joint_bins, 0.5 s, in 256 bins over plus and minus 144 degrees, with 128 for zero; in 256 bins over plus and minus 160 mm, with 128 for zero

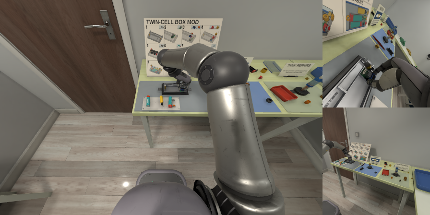R joints 127 -5 22 66 -48 -87 127, 555 -114 30, -5 -2 -100, -8 -100 2, 7, tips 12 25 105, 13 51 105, 5 38 52, -8 36 47. Torso joints 595. Base. Camera 123 0 455, 58 1 -82, 1 -100 0

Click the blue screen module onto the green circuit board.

128 128 128 128 128 128 128 39 127 115 131 126 141 132 128 128 128 128 128 128 128 128 128 128
